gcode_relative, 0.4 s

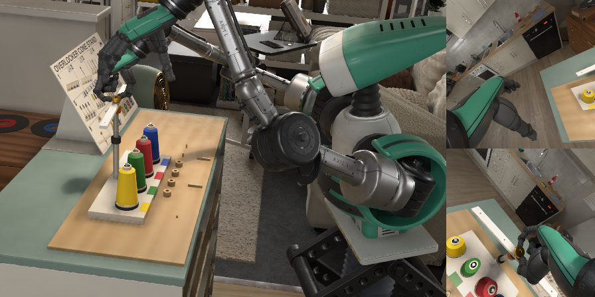R 637 -228 1108, 0 1 -100, 100 10 0, 4, tips 9 33 107, 25 60 107, 7 44 71, -10 42 64, -22 40 58. L 584 120 1296, 0 -1 -100, -100 0 0, 96, tips 15 12 123, 21 -106 124, 4 -106 125, -13 -107 122, -28 -104 102. Base. Camera 602 1126 1627, -17 -89 -43, -99 15 8

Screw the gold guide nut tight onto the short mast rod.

T1 G91 G1 X0.0 Y0.0 Z0.0 A0.0 B0.0 C0.0 S0.0
T1 M100 (thumb) 4.5 -0.3 -0.7
T1 M100 (index) -3.3 2.2 0.1
